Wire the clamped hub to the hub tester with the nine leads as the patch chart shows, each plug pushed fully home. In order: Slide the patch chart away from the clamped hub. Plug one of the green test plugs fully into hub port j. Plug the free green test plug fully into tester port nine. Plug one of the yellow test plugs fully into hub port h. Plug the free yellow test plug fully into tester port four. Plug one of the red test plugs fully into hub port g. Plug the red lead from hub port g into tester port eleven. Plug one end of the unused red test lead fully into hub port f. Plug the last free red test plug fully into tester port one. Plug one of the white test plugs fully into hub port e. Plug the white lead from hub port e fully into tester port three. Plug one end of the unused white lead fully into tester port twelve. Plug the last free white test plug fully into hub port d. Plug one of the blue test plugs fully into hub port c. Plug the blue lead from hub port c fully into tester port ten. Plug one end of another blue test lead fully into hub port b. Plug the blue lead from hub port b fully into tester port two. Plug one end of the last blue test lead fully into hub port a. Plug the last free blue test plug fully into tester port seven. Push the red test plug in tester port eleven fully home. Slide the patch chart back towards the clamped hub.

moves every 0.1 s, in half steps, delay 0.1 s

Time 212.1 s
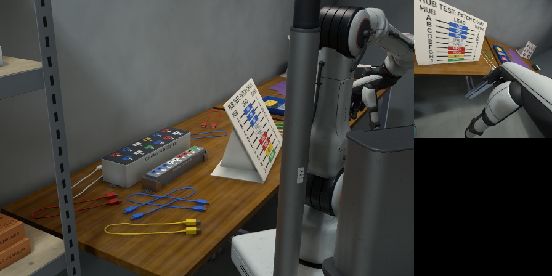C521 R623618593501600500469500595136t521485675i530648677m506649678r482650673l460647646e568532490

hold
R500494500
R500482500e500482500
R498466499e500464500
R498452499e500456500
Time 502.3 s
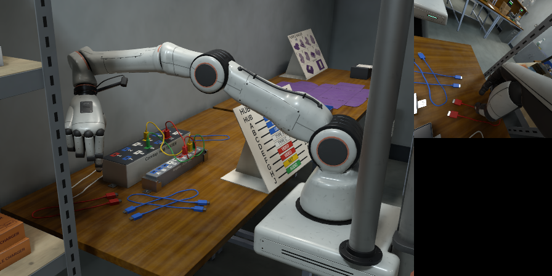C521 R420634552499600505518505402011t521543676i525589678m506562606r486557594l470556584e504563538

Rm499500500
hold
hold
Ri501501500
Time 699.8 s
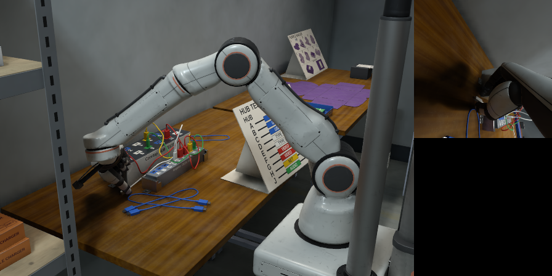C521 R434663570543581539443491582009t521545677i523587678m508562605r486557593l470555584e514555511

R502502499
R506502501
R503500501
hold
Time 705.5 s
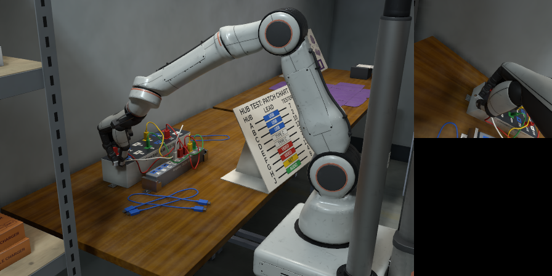C521 R429645579501599514421492561000t519554676i524578678m509564590r486561579l469559572e543536519

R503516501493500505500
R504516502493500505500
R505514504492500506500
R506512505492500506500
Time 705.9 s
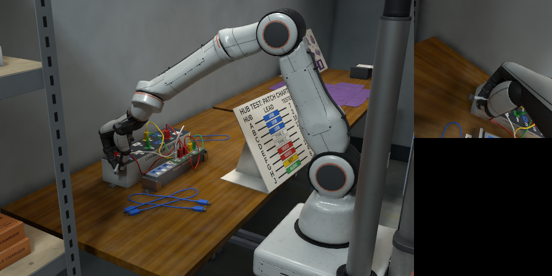C521 R429648578498600510421493561000t520554676i524578678m509564590r486561579l469559572e542536520

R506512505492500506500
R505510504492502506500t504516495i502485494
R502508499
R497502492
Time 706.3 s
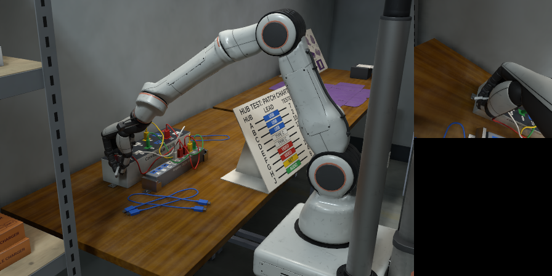C521 R429651579494600504422493562000t520554676i523578678m509564590r486561579l469559572e542537521

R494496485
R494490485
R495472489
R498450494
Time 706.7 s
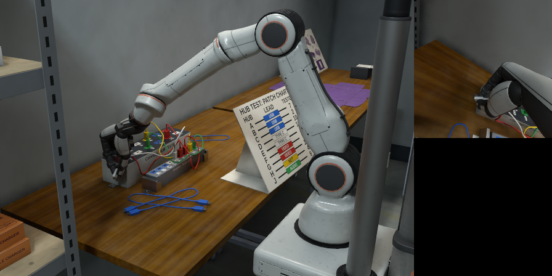C521 R428650576494600504422493562000t520553676i523578678m509564590r486561579l469559572e543536520

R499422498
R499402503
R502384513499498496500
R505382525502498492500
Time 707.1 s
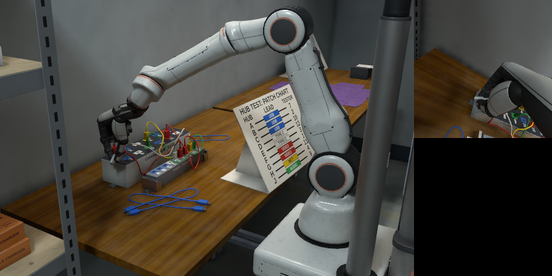C521 R427632576494600504422493562000t520553676i523578678m509564590r486561579l469559572e549533517

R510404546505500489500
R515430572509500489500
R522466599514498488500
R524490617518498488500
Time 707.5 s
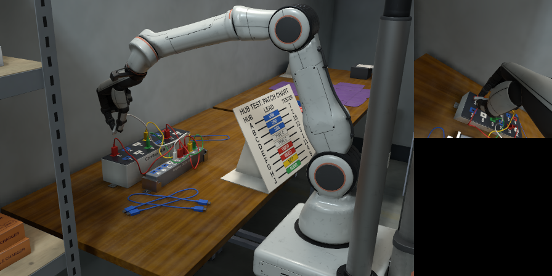C521 R430614589502600509421496561000t520553676i523578678m509564590r486561579l469559572e548534520

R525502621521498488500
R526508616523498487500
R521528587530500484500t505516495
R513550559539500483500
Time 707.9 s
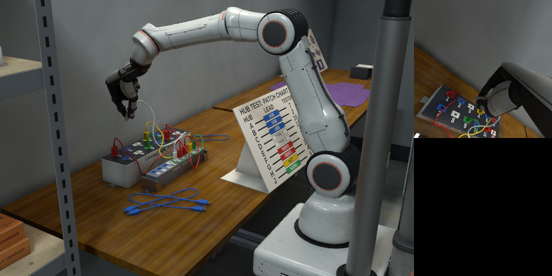C521 R435615615512596524420495560000t520553676i523578678m509564590r486561579l469559572e542538528

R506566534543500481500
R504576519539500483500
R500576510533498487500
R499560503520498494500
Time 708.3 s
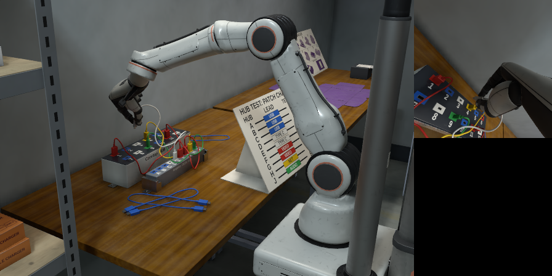C521 R437629623524584548419490558000t521553676i523578678m509564590r486561579l469559572e536542528

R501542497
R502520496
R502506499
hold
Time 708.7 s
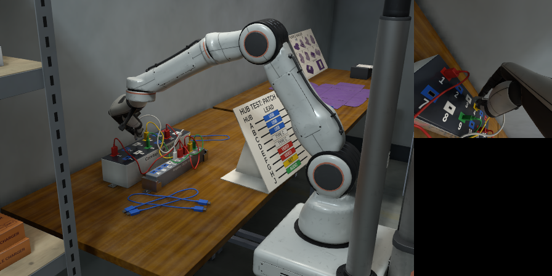C521 R437636624525581553419488557000t521553676i523578678m509564590r486561579l469559572e534543529

hold
R506500501489496502500
R508502502482492505500
R508504502485492506500
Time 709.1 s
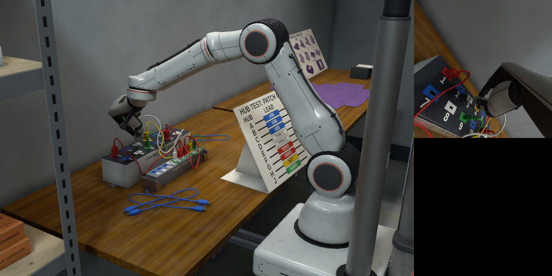C521 R438637624522585548417490555000t521553676i523578678m509564590r486561579l469559572e535542529

R504510499491494504500
R503512501494498502500
R503510501
R504506502
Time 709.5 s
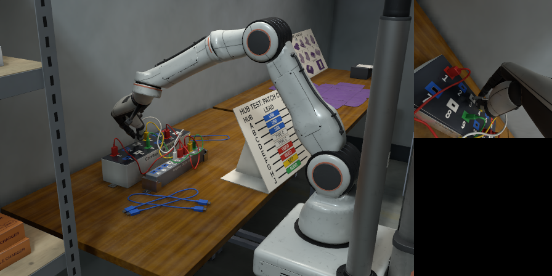C521 R438640624520587545416492554000t521553676i523578678m509564590r486561579l469559572e536542531

R505502504
R505500504502500499500
R506502501505500497500
R501504494518500490500
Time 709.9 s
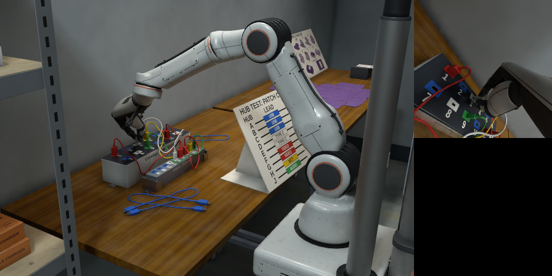C521 R438640624521586546416492553000t522553676i523578678m509564590r486561579l469559572e536543531

R497508488528500484500
R492508484528500484500
R493506486521500488500
R497506492512500492500
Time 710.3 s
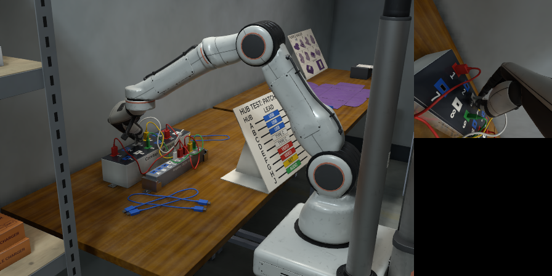C521 R437640623529574560415491552000t521553676i523578678m509564590r486561579l469559572e531545528

hold
hold
hold
R503500501490502507500
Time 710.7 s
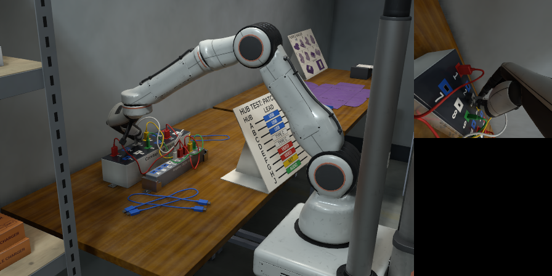C521 R437640623530573562415491552000t521554676i523578678m509564590r486561579l469559572e530545528

R504498502479502512500
R506498505472504516500
R506498505469504519500
R505500504467504520500
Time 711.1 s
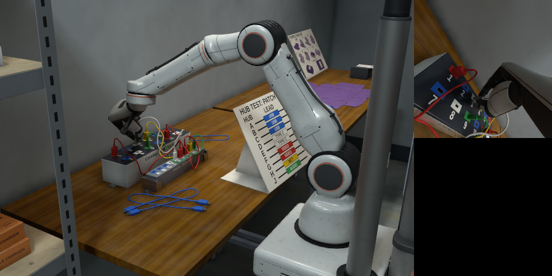C521 R437641623523585547417492556000t522554676i523578678m509564590r486561579l469559572e534543530

R506498505469504521500
R506498505470506520500t501516495i503484494
R506496505475504517500
R504498502485502510500
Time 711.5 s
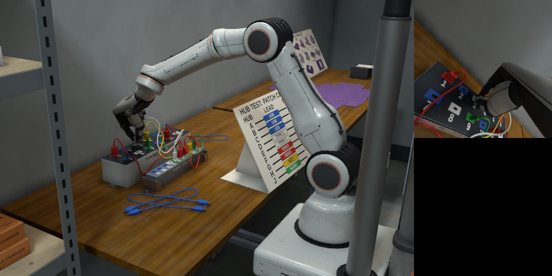C521 R437641623512595528420493560000t521554676i523578678m509564590r486561579l469559572e537543533

hold
hold
R502502499t503520493i503480492
R504504499501500502500t504531487i505469486m500500501r500500501
